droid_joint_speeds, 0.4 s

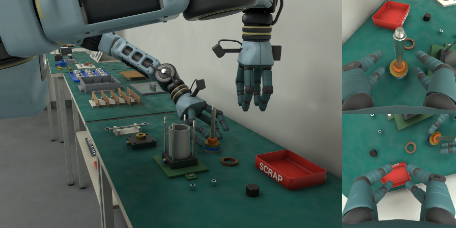R joints 103 26 -102 77 103 -87 -20, 544 -118 169, -1 0 -100, 34 94 0, 24, tips 19 -20 131, 19 20 131, -19 20 131, -19 -20 131. L joints 78 44 -105 96 -62 18 -137, 525 24 46, 28 -77 -58, -94 -34 0, 58, tips 18 37 131, 19 -37 131, -19 -37 131, -19 37 131. Torso joints 658. Base. Camera 120 -714 359, 35 89 -29, 93 -36 -1

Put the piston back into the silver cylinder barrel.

[-0.06, -0.63, -0.01, -0.48, 0.06, 0.04, 0.15, 0.79, 0.000, 0.000, 0.000, 0.000, 0.000, 0.000, 0.000, 0.000, 0.000, 0.000, 0.000, 0.000, 0.81, 0.39, -0.61, 0.65, -0.66, 0.01, 1.25, 0.29, 0.000, 0.034, 0.000, 0.000, -0.034, 0.000, 0.000, -0.034, 0.000, 0.000, 0.036, 0.000, -0.001, 0.000, 0.000, 0.000]
